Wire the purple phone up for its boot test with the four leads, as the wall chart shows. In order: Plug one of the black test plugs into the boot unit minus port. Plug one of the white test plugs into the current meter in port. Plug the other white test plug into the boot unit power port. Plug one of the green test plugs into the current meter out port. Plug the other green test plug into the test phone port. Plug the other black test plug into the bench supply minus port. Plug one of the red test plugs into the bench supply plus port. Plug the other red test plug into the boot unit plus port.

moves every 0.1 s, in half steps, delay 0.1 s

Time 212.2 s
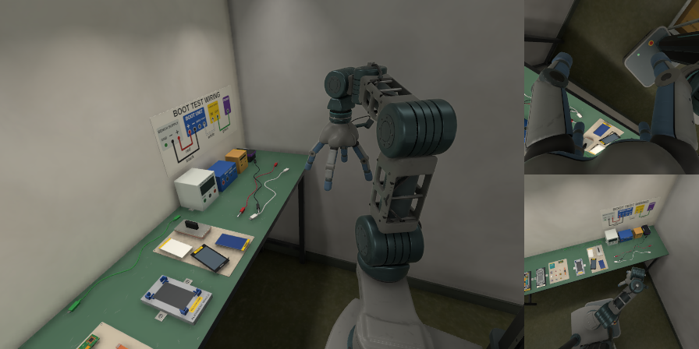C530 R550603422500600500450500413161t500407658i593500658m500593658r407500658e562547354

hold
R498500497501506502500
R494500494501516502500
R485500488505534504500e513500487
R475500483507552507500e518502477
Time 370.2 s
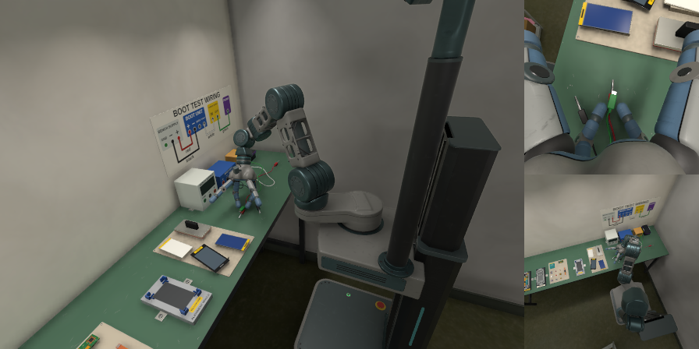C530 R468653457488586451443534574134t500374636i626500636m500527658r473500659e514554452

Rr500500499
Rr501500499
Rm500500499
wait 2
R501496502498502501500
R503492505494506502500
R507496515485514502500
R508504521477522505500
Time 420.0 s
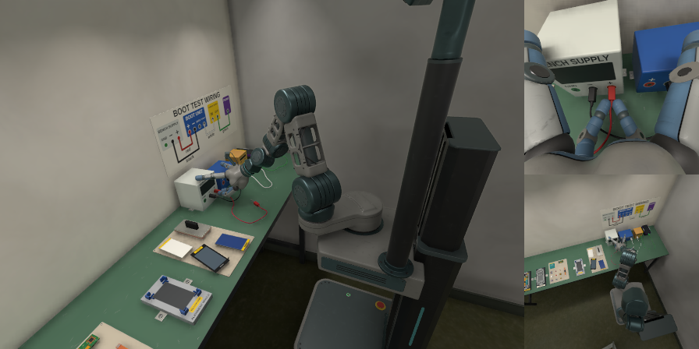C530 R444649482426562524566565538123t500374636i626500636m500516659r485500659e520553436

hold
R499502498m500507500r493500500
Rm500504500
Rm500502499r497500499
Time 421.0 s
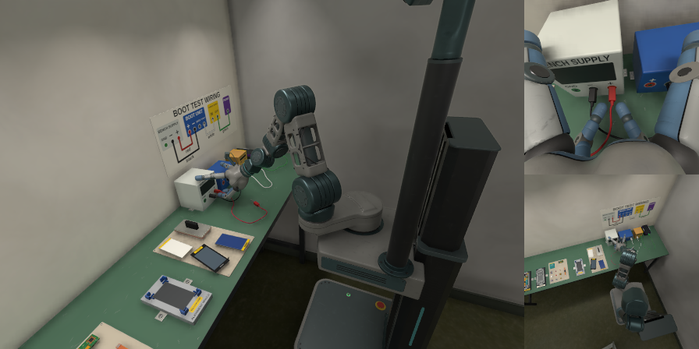C530 R444649482425562524566565538131t500374636i626500636m500524658r476500658e520552435

R539464483502510496500e534484426
R564464471503520493500e547480392
R587476459504532488500e558484371
R599496458505540485500e561488372
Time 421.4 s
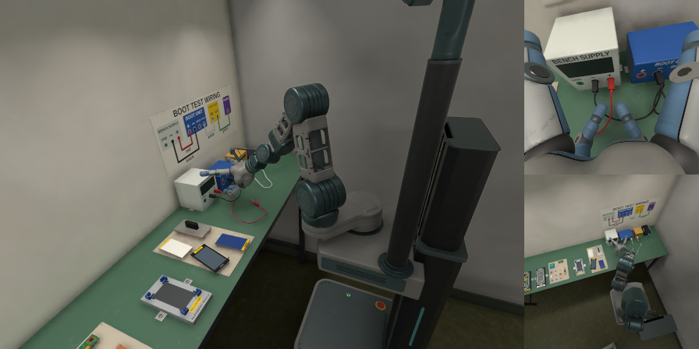C530 R456642477432565535573561530131t500374636i626500636m500524658r476500658e529549416

R604516458505544482500e559494391
R601528462504544481500e551498420
R582532472505536485500e534502452
R556530481504524491500e515504479
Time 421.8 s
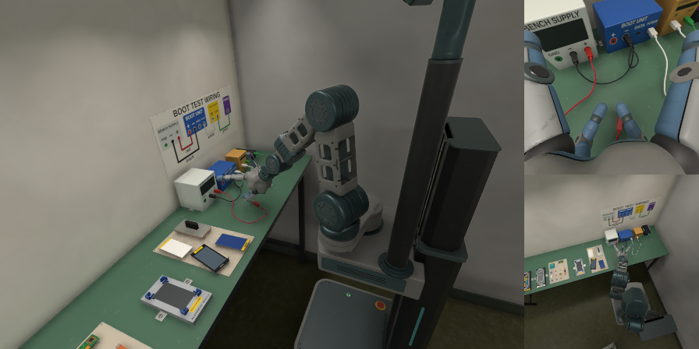C530 R477647469452570553585552509131t500374636i626500636m500524658r476500658e540548399

R530524491501514494500e503506493
R512516497
hold
hold
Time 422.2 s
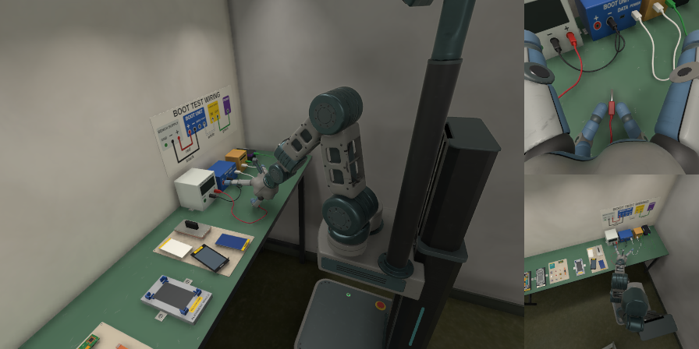C530 R481650468457570556586550504131t500374636i626500636m500524658r476500658e540549398

hold
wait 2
R503506498
R504514495500502500500
R504524495e493510511
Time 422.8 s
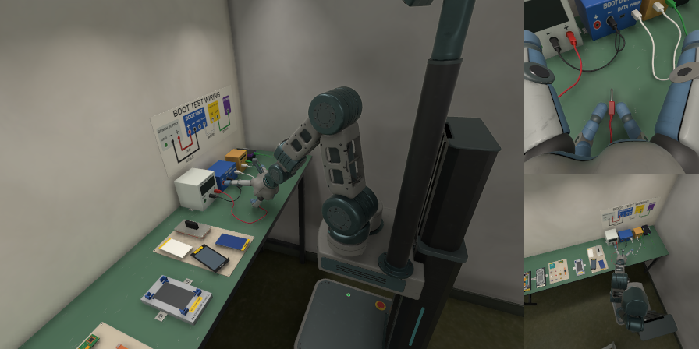C530 R481651468457571556587550504131t500374636i626500636m500524658r476500658e539549399

R502530496499502498500e492518514
R502524496
R500514500
hold
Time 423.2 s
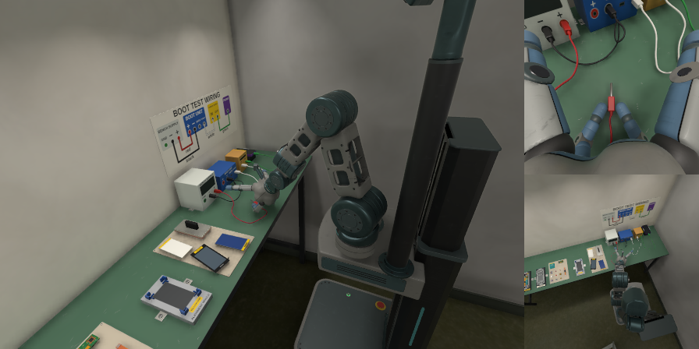C530 R482656467458571556587549502131t500374636i626500636m500524658r476500658e538551401

Rm500502500
R500504500500500500500m500503500r498500501
Rm500505500r497500501
Rm500506501r496500502
Rm500494501r506500501
Rm500493501
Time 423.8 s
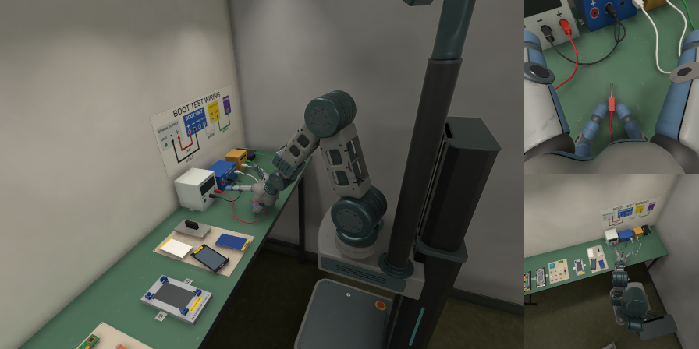C530 R481656467458571557587550503131t500374636i626500636m500524656r477500657e538551401

hold
Rm500498500r502501500
Rm499499500r501501500
Rm499499500r501501500
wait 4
R500494500
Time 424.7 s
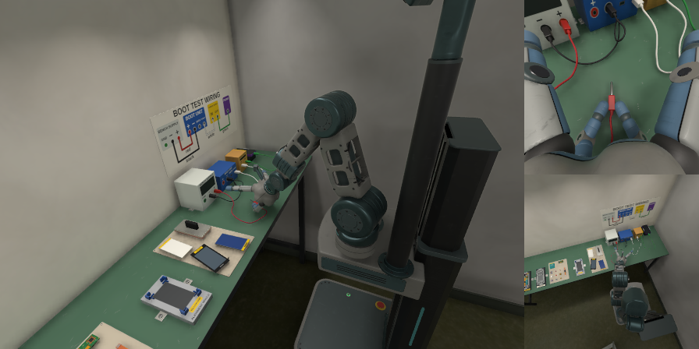C530 R481656467458571557587550502128t500374636i626500636m500520658r480500659e538551401

R500484500
R500470500
R500464500r504500499
R500470500r504500500
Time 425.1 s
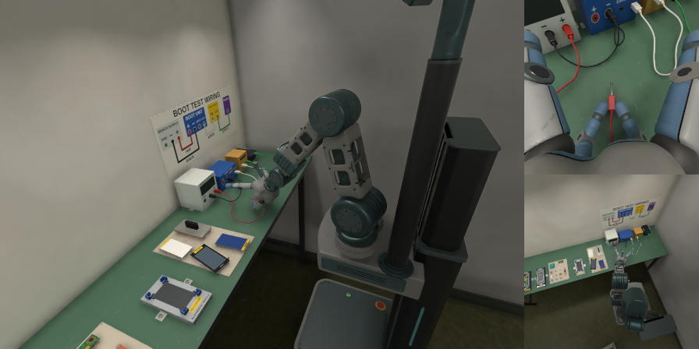C530 R481652467458571557587550502128t500374636i626500636m500521659r480500659e540550399

R498484501r505500500
R498494501
Rr505500499
hold
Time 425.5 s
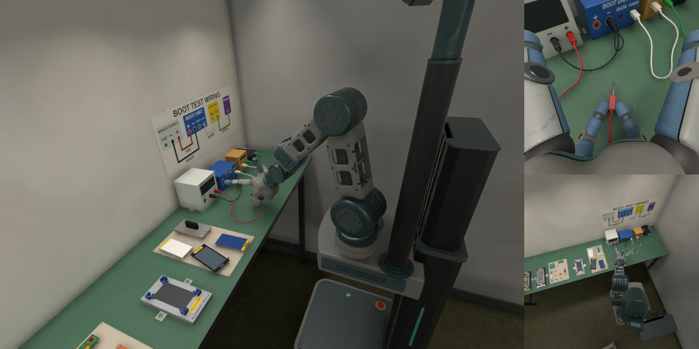C530 R481649467458571557587549502129t500374636i626500636m500522659r481500661e542549396

hold
Rm500489497r515500493
hold
Rr513500494
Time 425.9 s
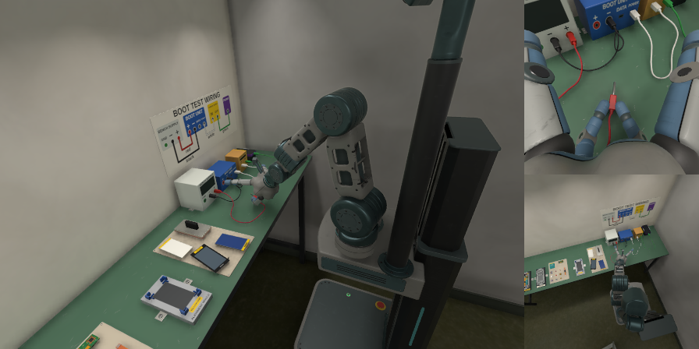C530 R481649467458571557587549502129t500374636i626500636m500522660r484500660e542549396

Rm500488496r511500495
Rm500488495r510500496
hold
hold
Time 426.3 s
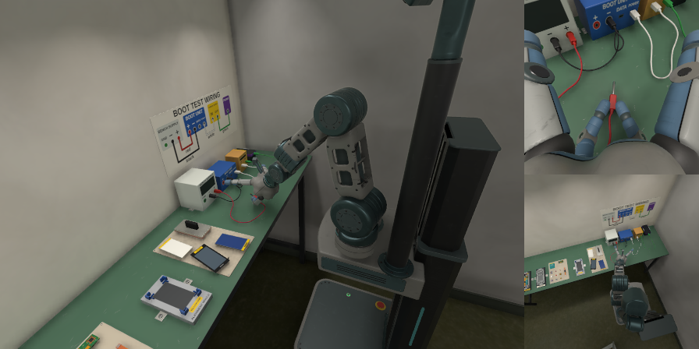C530 R481649467458571557587549502129t500374636i626500636m500522660r484500660e542549396

hold
hold
R495494508498494501500
R488486519499488503500
